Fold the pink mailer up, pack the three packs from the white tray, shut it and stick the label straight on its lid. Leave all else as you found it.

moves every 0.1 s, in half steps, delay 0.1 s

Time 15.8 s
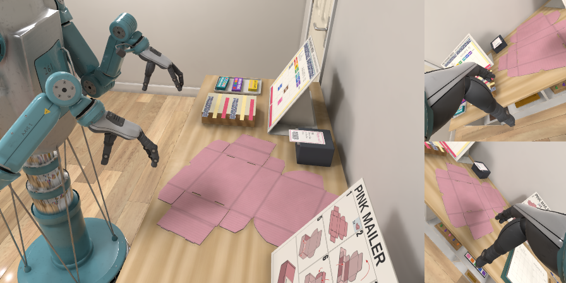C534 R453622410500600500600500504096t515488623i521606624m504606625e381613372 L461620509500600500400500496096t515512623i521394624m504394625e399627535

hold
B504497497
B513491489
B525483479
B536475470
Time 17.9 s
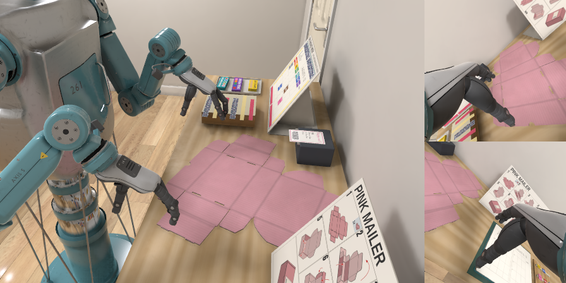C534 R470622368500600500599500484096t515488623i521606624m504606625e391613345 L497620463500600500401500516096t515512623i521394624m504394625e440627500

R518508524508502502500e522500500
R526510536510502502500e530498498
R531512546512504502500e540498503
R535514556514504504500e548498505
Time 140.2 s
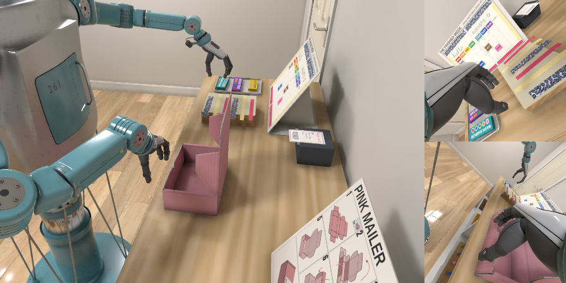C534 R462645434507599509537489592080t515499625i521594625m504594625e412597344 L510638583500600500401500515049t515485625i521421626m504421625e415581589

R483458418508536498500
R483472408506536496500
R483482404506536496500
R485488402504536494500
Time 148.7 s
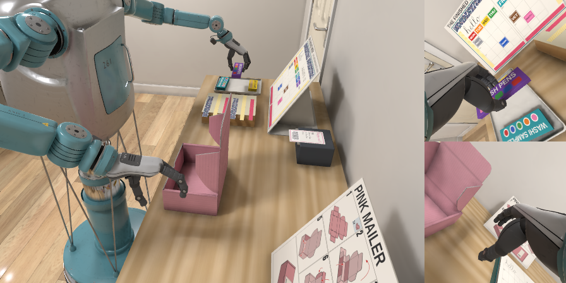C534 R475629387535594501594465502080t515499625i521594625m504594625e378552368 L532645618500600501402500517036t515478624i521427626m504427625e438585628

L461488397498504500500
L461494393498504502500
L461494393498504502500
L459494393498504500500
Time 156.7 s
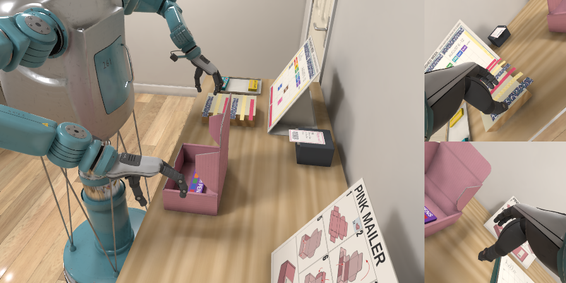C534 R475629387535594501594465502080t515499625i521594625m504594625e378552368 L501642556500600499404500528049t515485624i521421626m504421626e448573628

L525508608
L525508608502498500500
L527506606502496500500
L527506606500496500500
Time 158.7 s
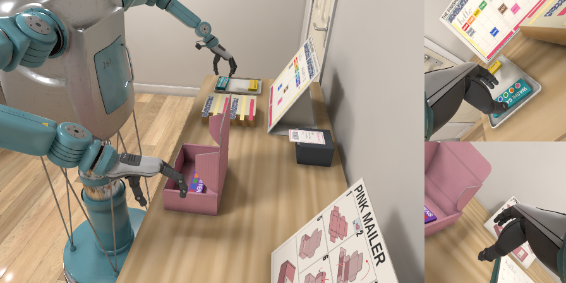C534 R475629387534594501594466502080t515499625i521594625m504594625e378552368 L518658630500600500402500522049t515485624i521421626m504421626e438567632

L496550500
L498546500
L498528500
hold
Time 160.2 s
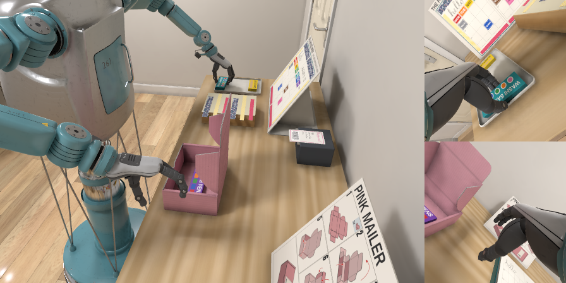C534 R475629387535594501594465502080t515499625i521594625m504594625e378552368 L517666630500600500402500522040t515484624i521429626m504430626e440572631

Lt501483497i500507497m500503498
Lt501476495i500511496m500506497
Lt502478496i500511497m500506498
Li500512497
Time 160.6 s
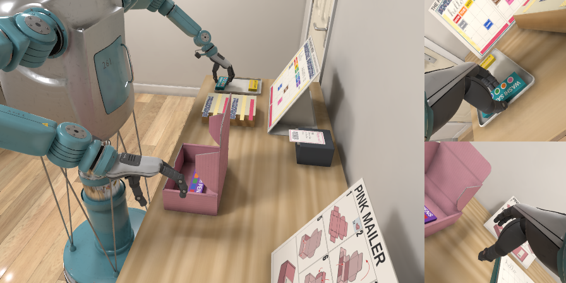C534 R475629387535594501594465502080t515499625i521594625m504594625e378552368 L517667630500600500402500522037t515482624i521430625m504430625e440572631

hold
L502486498m500507498
L502458498
L500432498
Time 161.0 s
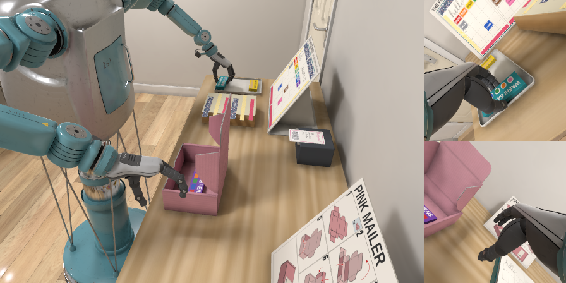C534 R475629387534594501594466502080t515499625i521594625m504594625e378552368 L517663629500600500402500522036t515481624i521430625m504430625e439569631

L498418496
L496418480
L491426454
L483446426
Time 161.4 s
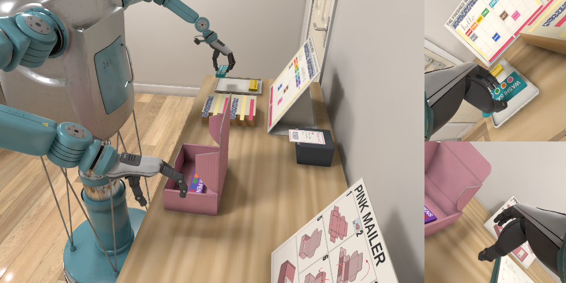C534 R475629387534594501594466502080t515499625i521594625m504594625e378552368 L516646625500600500402500522036t515481624i521430625m504430625e432560634

L477470404500502500500
L475488390498504500500
L475496386
L473496388500502500500
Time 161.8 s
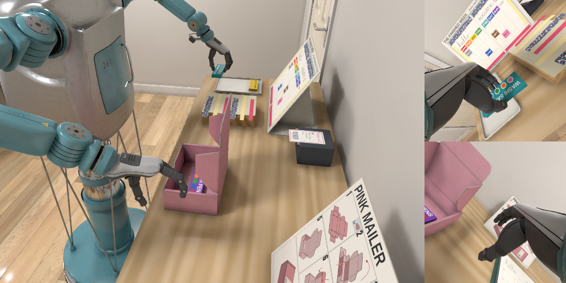C534 R475629387534594501594466502080t515499625i521594625m504594625e378552368 L511642603500600500403500524036t515481624i521430625m504430625e430558634

L473496388500502500500
L473494388498504502500
L475494388
L475496388498502500500
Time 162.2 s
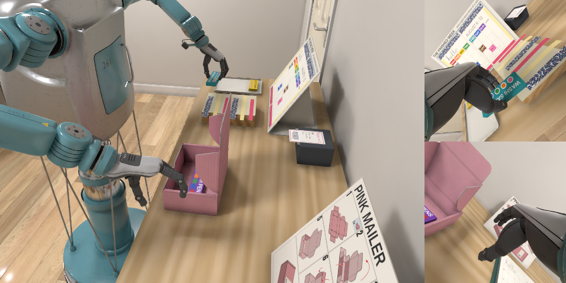C534 R475629387534594501594466502080t515499625i521594625m504594625e378552368 L505641579500600500403500526036t515481624i521430625m504430625e435563633

L473496388500502500500
L473496388500504500500e562550473
L475494388500504500500
L475494390500504500500
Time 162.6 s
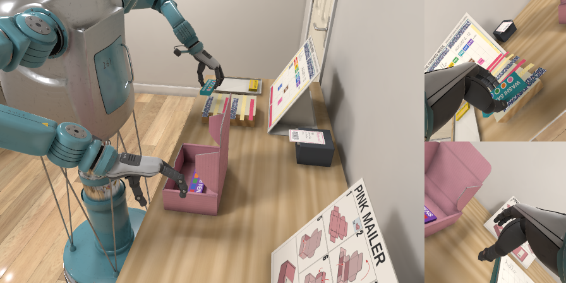C534 R475629387534594501594466502080t515499625i521594625m504594625e378552368 L500640555500600500404500528036t515481624i521430625m504430625e448573628

L473496388
L473496388500502500500
L473494388500504500500e577564413
L473496388e573556401
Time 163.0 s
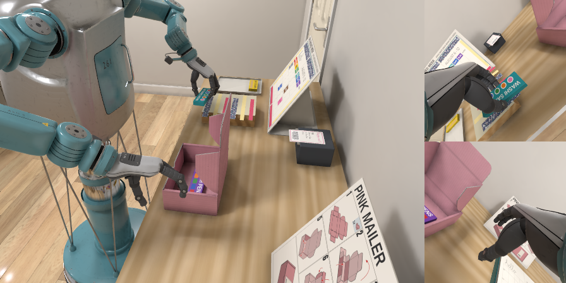C534 R475629387534594501594466502080t515499625i521594625m504594625e378552368 L495639532500600500405500530036t515481624i521430625m504430625e464588613

L473496388500502500500e567552391
L473496388500504500500
L473494388
L473494388
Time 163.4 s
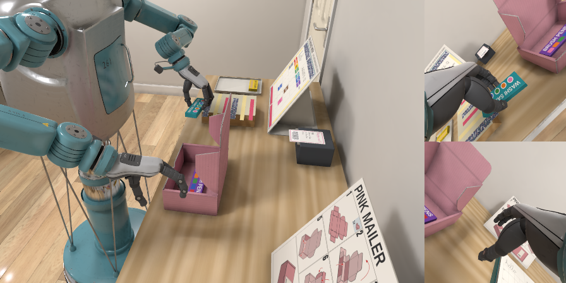C534 R475629387534594501594466502080t515499625i521594625m504594625e378552368 L489638508500600500405500532036t515481624i521430625m504430625e476598588

L473496388e528526372
L475498388500498500500e518518372
L479500388500494500500e506514372
L479502386500492500500e494510374
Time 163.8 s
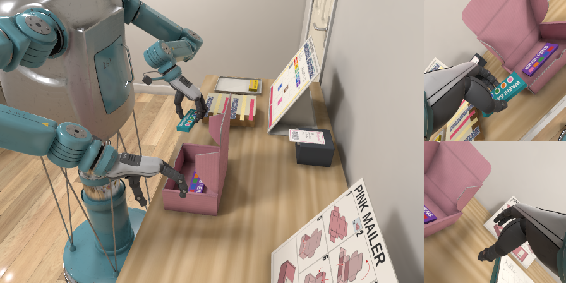C534 R475629387534594501594466502080t515499625i521594625m504594625e378552368 L484638484500600500404500530036t515481624i521430625m504430625e480603561

L481502386498488500500e484506376
L483504386498486500500e482488380
L485506388498486500500e480474382
L503512398498488498500e477474402
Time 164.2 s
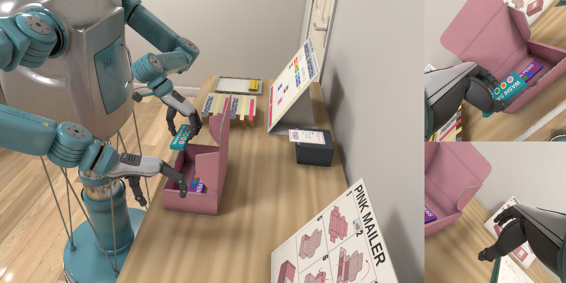C534 R475629387534594501594466502080t515499625i521594625m504594625e378552368 L481639460500600500402499520036t515481624i521430625m504430625e477601535

L533526414498492498500
L555542439498496500500
L560560465
L546572483
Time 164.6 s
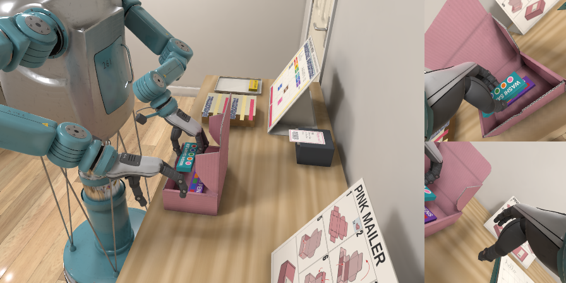C534 R475629387534594501594466502080t515499625i521594625m504594625e378552368 L489647446499600501401499516036t515481624i521430625m504430625e472599523

L526576494
L508568500
L502554502
L502534502
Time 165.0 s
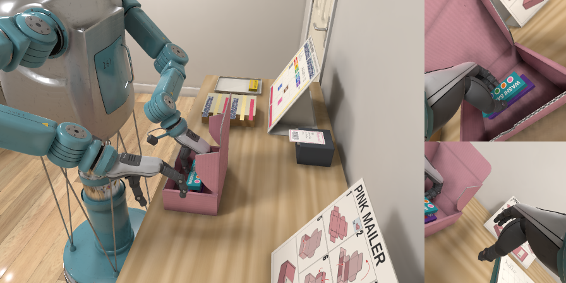C534 R475629387534594501594466502080t515499625i521594625m504594625e378552368 L493661445500600500401500516036t515481624i521430625m504430625e468603522

L500516502
hold
hold
hold
Lt501489498i499506499m500503499
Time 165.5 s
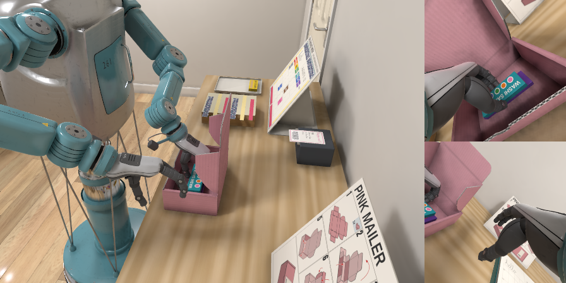C534 R475629387534594501594466502080t515499625i521594625m504594625e378552368 L493663445500600500401500516036t515481624i521430625m504430625e467604523

Lt500499500i500501500m500501500
Lt500501500i500499500m500499500
Lt500502500i500499500m500498500
Lt500501500i500498500m500497500
Lt500502500i500497500m500497500
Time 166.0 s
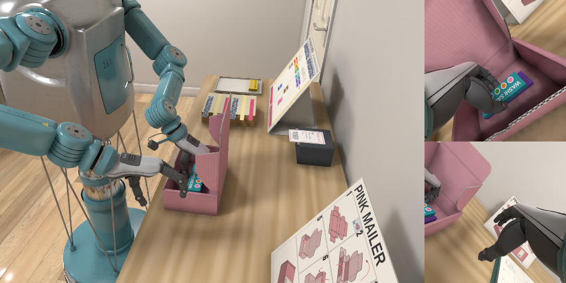C534 R475629387534594501594465502080t515499625i521594625m504594625e378552368 L493663445500600500401500516041t515484624i521428625m504428625e467604523

Lt500503500i500496500m500497500
hold
Lt500500499i500497500m500497500
Lt500499500
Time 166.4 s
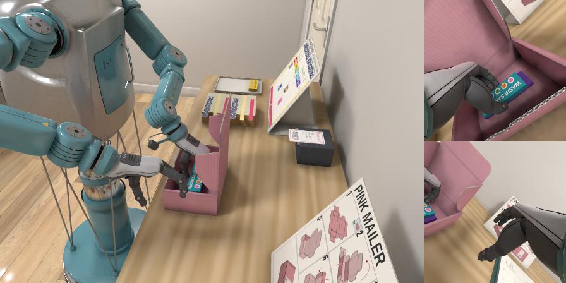C534 R475629387534594501594466502080t515499625i521594625m504594625e378552368 L493663445500600500401500516047t515486624i521423625m504424625e467604523

Lt500498500
Li500499500
L500482500
L500450500
L494424502
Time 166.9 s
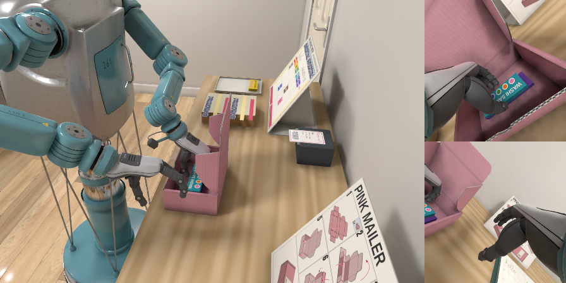C534 R475629387534594501594466502080t515499625i521594625m504594625e378552368 L493658445500600499401500516047t515484624i521422625m504423625e469603523

L478412508
L458418519e526472510
L437436539502502500500e530476520
L445458565502506500500e531492544
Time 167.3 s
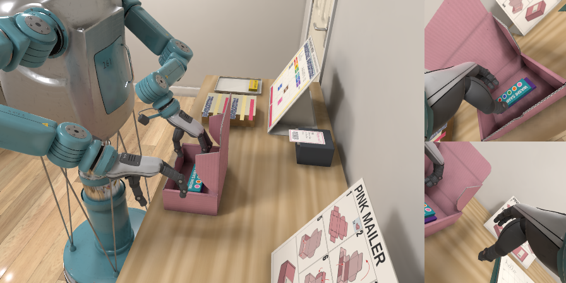C534 R475629387535594501594465502080t515499625i521594625m504594625e378552368 L484641449500600499401500517047t515484624i521422625m504422625e474598526

L473478592502508500500e535506576
L501490606502512502500e537506600
L513496612502514502500e533502614
L519498612502512502500e524496620
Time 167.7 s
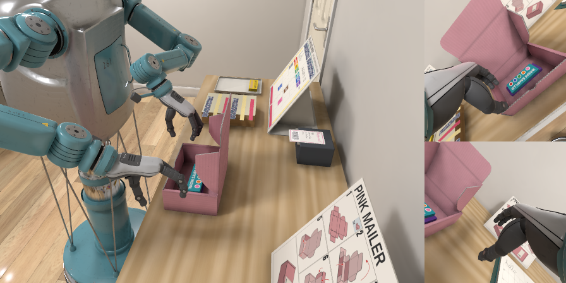C534 R475629387535594501594465502080t515499625i521594625m504594625e378552368 L482638470500600499403501525047t515484624i521422625m504422625e481599546

L521500610502510500500e516490622
L527502608502508500500e508484624
L533504608502506502500e498480626
L541504605e488476624
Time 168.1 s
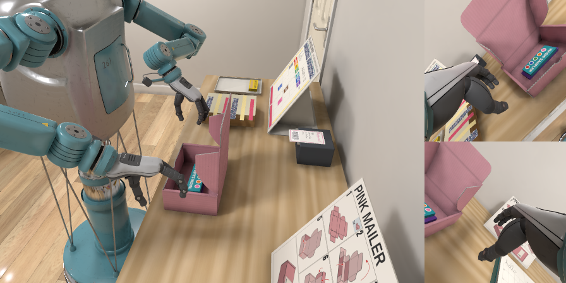C534 R475629387535594501594465502080t515499625i521594625m504594625e378552368 L488638493500600500405500531047t515484624i521422625m504422625e483596572

L547506603e474480620
L549508601500498500500
L551508599
L551508599500496500500
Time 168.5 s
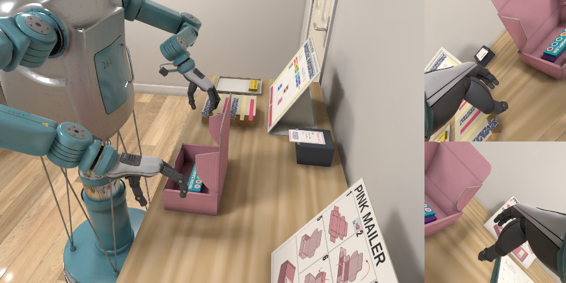C534 R475629387535594501594465502080t515499625i521594625m504594625e378552368 L498639515500600500405500531047t515484624i521422625m504422625e476591596

L551508599
L551508599500496500500
L551508599
L553508601500496500500e453456559
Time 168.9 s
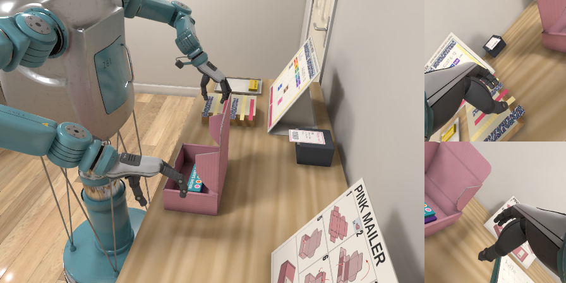C534 R475629387535594501594465502080t515499625i521594625m504594625e378552368 L508641536500600500404500529047t515484624i521422625m504422625e465583614

L553508601
L551508599500496500500
L551508599
L551506599502496498500
